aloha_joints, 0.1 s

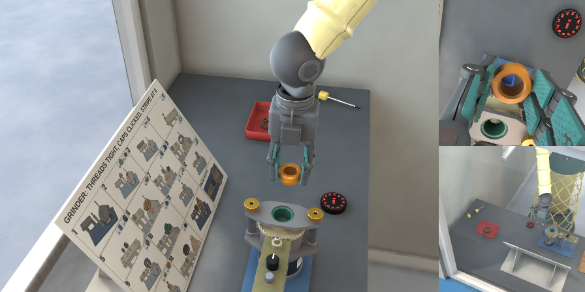R joints 131 -1 17 91 -19 -43 124, 806 -67 181, 0 -1 -100, -99 14 0, 43. Torso joints 732. Base. Camera 844 585 760, 11 -77 -63, -99 -10 -5
[2.285, -0.012, 0.293, 1.590, -0.324, -0.743, 2.158, 0.38, 0.732, 0.000, 0.000, 0.000]

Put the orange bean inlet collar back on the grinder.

[2.280, -0.057, 0.335, 1.535, -0.306, -0.790, 2.198, 0.30, 0.732, 0.000, 0.000, 0.000]
